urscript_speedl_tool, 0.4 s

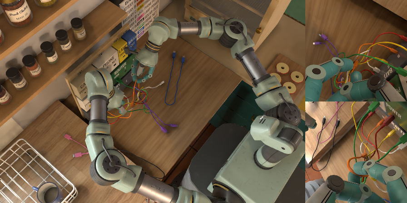R -40 1069 637, -39 79 -47, 27 58 77, 12, tips 0 28 100, 7 0 143, -7 1 143. L -110 1069 503, 19 98 5, -94 19 -29, 20, tips 0 -28 100, 12 -7 146, -11 -7 146. Base. Camera 1333, 2 89 45, 100 -2 0

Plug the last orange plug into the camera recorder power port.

speedl(in_tool([0.000, 0.000, 0.000, 0.00, 0.00, 0.00]), a=5) # right
rq_move(255) # right
set_thumb([0.000, 0.001, 0.006]) # right
set_index([0.000, 0.000, 0.000]) # right
set_middle([0.000, 0.000, 0.000]) # right
speedl(in_tool([-0.070, -0.037, 0.079, 0.36, -0.19, -0.58]), a=5) # left
rq_move(218) # left
set_thumb([0.000, 0.000, 0.000]) # left
set_index([0.000, 0.000, 0.000]) # left
set_middle([0.000, 0.000, 0.000]) # left
set_base([0.000, 0.000, 0.000])
